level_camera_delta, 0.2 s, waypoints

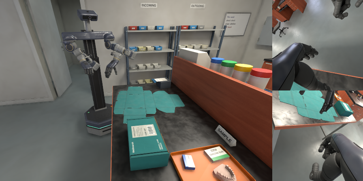R -442 378 1111, 1 100 0, 75 0 -66, 18, tips 17 24 107, 17 70 107, 6 44 75, -10 40 66, -22 40 60. L -230 356 1067, 0 100 0, 71 0 71, 90, tips 15 6 124, 21 -99 126, 4 -99 125, -12 -100 122, -28 -99 105. Base. Camera 1337, -1 44 90, 100 2 0

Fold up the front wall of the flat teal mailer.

R501500500500500500501t500500500i499500500m500500500r500500500l500500500 L501500500500500500501t500500500i500500499m500500500r500500500l500499500 B516459534
